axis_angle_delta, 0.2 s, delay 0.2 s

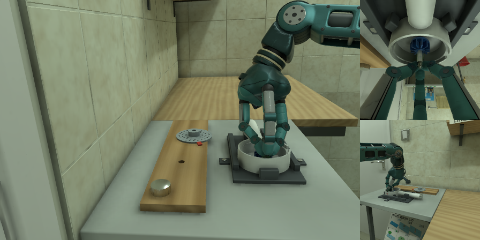R 379 78 857, -14 58 -80, -94 18 30, 0, tips 0 -8 154, 8 4 154, -7 4 154. Base. Camera 358 556 1064, 34 -89 -31, -94 -35 -4

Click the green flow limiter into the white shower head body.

position: 0.0 0.0 -0.8; thumb: 0.0 0.7 -0.3; index: -0.4 -0.3 -0.3; middle: 0.7 -0.4 -0.4
base: 0.0 0.0 0.0
